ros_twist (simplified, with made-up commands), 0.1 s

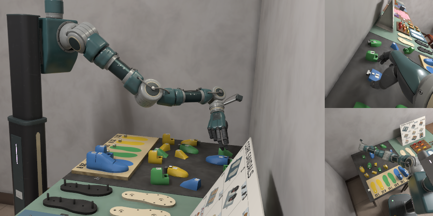R 388 -669 88, 8 -28 -96, -96 -28 0, 67, tips 15 6 124, 24 87 125, 7 88 126, -10 40 66, -21 39 60. Base. Camera -830 -1173 511, 81 55 -21, 57 -82 4

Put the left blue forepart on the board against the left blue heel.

twist: {linear: {x: 0.007, y: -0.005, z: -0.010}, angular: {x: 0.00, y: 0.00, z: 0.00}}
gripper: {position: 0.067}
thumb: {thumb_x: 0.000, thumb_y: 0.000, thumb_z: 0.000}
index: {index_x: 0.000, index_y: 0.000, index_z: 0.000}
middle: {middle_x: 0.000, middle_y: 0.000, middle_z: 0.000}
ring: {ring_x: 0.000, ring_y: 0.000, ring_z: 0.000}
little: {little_x: 0.000, little_y: 0.000, little_z: 0.000}
cmd_vel: {linear: {x: 0.000, y: 0.000}, angular: {z: 0.00}}
